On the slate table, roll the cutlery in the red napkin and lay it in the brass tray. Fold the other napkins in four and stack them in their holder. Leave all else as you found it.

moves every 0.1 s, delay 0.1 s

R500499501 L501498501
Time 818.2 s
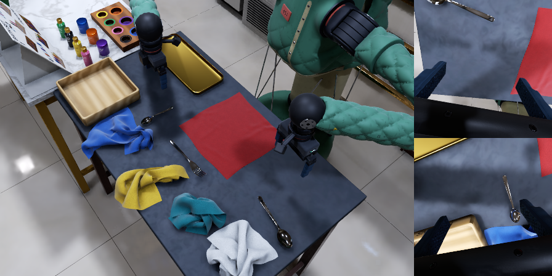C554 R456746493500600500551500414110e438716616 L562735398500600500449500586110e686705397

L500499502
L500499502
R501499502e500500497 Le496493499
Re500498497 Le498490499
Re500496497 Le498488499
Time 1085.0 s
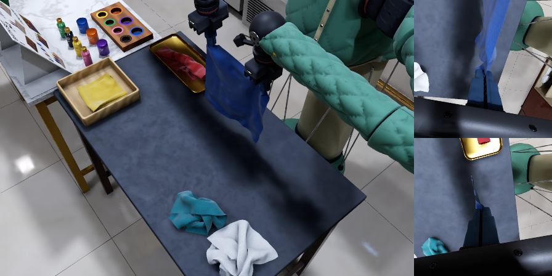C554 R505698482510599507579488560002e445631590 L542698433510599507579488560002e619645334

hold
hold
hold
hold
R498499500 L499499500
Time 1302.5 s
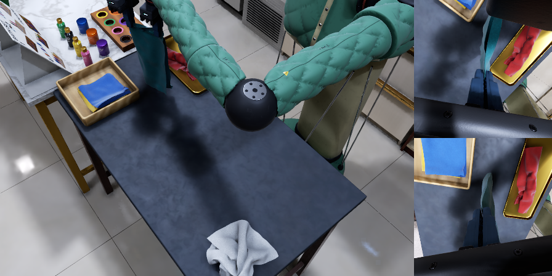C554 R437705515506600496554500584003e460660641 L460704500495600504555499584002e526661392

R486498526500514500500 L478499515499513502500e485498523
R486499523500512501500e510498517 L478499514499512502500
R486500520499511502500 L479499512499511502500
R485499519498511503500 L478499511498511503500
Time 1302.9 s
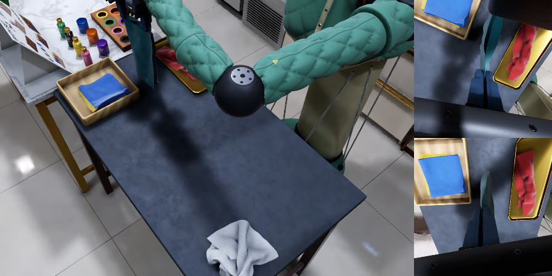C554 R430705526505600494570501572003e466659650 L450704507495600504569501572002e521659400

R487501516498510503500 L480500509498510503500
R488500513498508503500 L483500508498508503500
R492499509498506502500 L488500505498505503500
R496498505499503501500 L493499502499503502500
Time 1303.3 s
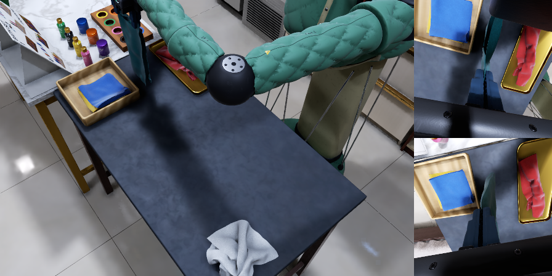C554 R424706532500600491578506562003e470659655 L441705511491600502578506562002e518658406

R499498501500501501500
hold
hold
hold
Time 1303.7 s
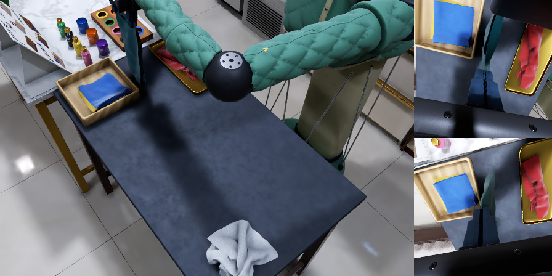C554 R423706533499600490579507560003e470659656 L440705511490600502579507561002e517658407

hold
hold
L502498499
R502498499 L503498498
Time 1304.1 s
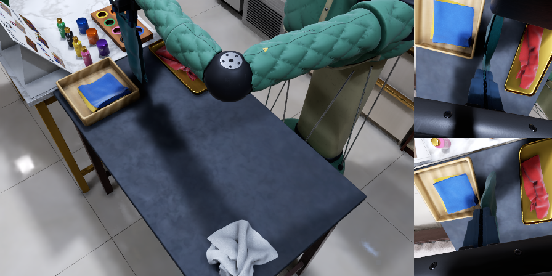C554 R423706533499600490579507560003e470659656 L440705512490600502579507561002e517658407

hold
hold
hold
R502498500
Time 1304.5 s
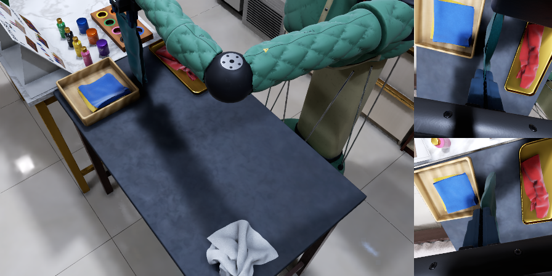C554 R423706533499600490579507560003e470659656 L440705511490600502579507561002e518658406

hold
hold
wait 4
R499498498 L499499498
R496499496500500501500 L497499495499500501500
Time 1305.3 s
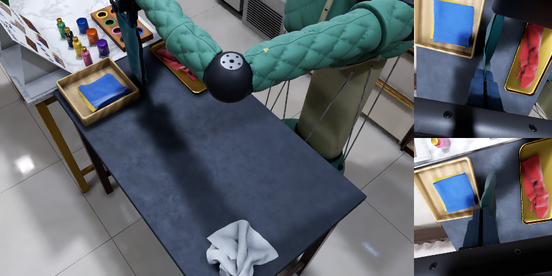C554 R423705533499600490579507560003e470659655 L440705511490600502579507561002e518658406

R491500492499500501500 L492500491
R488501488499500502500 L488501488498500502500
R484503485499500502500 L484503485498500502500
R481505484498500503500 L482504483498500503500
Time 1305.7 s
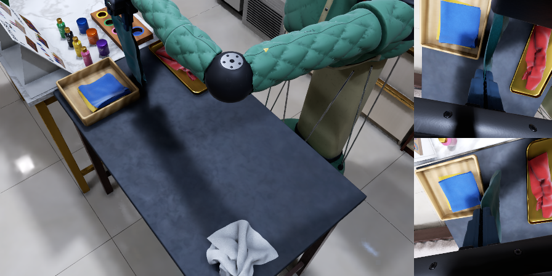C554 R418707528497599489579509560003e467660651 L434706507488599499579510560002e518658406

R481506483498500503500 L481506483e498502504
R482507484498500503500 L482508484498500503500
R482509485 L482509484
R483511486499501502500e489503483 L483511485499500502500
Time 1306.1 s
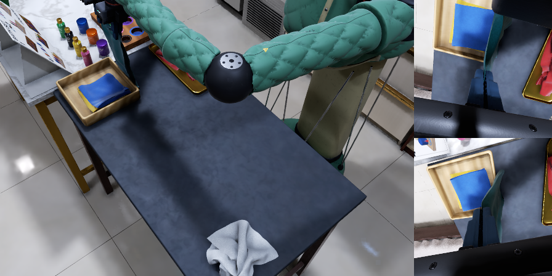C554 R409711521494599486579513560003e463662645 L425710500485599497579513560002e518658406

R483512486499501503500e489505481 L483512486499500502500
R483512486499500503500e490506483 L483513485498500503500
R483512486498500502500 L484511486498500503500
R484512486498500502500 L485513486498500502500
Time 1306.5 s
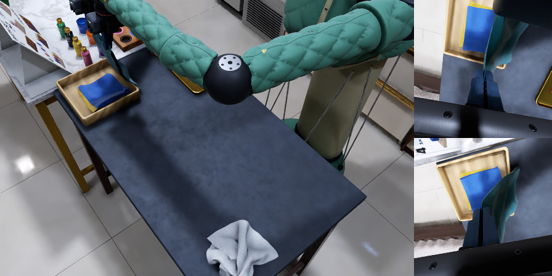C554 R401717516491598484579516559003e459663639 L418716494483598495578517560002e517661407

R483510486498500503500 L483509486498500502500
R483510487499500503500 L484510486499500503500
R484509486499500503500 L484510486499500503500
R484508486498500503500 L484509485498500503500
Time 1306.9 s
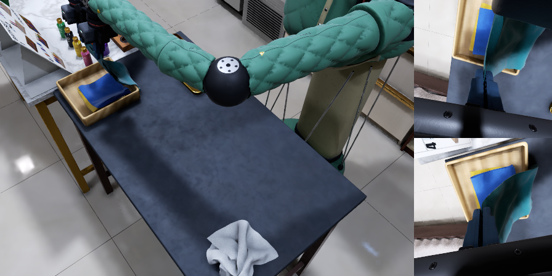C554 R394722510488598482578520559003e456666634 L410721488480598493578520560002e517663408

R483508486498500503500 L484508485e494506513
R484507486498501502500 L484507486498500503500e495506512
R484506486498501503500 L484505486498499503500e494504513
R485505487 L486505487498499503500
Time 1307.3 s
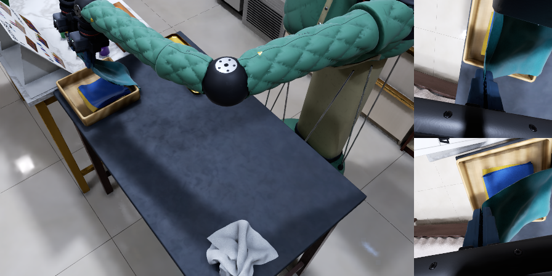C554 R385726503485597479578525558003e454667628 L402725482476597490576525560002e516664410

R486504488499500503500 L486504488498500503500
R485502488498500503500 L486503487
R486503488498500503500 L486503487498500503500
R486502488498500503500 L486502488498500503500
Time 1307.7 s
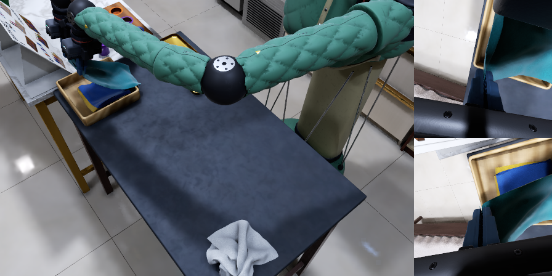C554 R379728499482596477577528557003e451670622 L396727477474596488576528559002e515665411

R487502489498500503500 L488502489498500503500
R489502490 L490501490
R493500493499500502500 L493500492499500502500
R496499496 L496499495
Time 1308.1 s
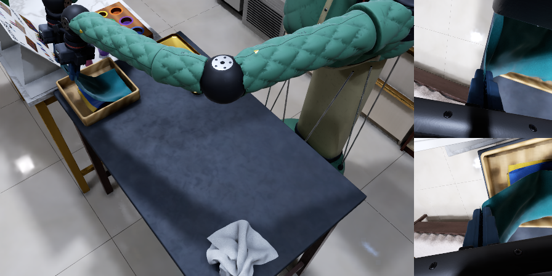C554 R374729495479595475576532557003e450671618 L390729473471595486575531558002e515666413

hold
hold
hold
hold
hold
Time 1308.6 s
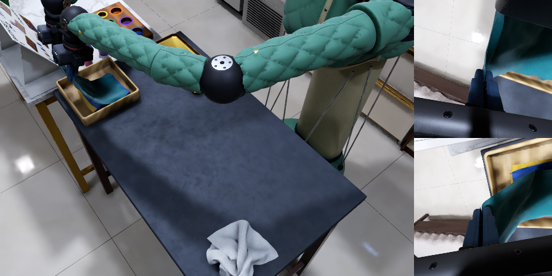C554 R373730494479594475576532557003e450671618 L390729473470595486575532558002e515666413

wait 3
R502499500 L502500499
R502502500 L502502499
R502507500 L502507500
R502511500501500500500 L503510500
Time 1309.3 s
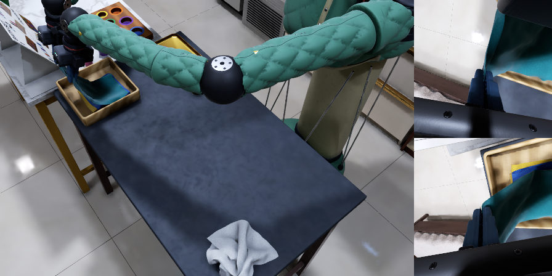C554 R374731495479594475576532557003e450672618 L390730473470595486575532558002e515667413

R503514500501500499500e497506489 L504514500500500499500e496511512
R505515501 L505514501
R509512505 L510511505
R515509510 L516508510
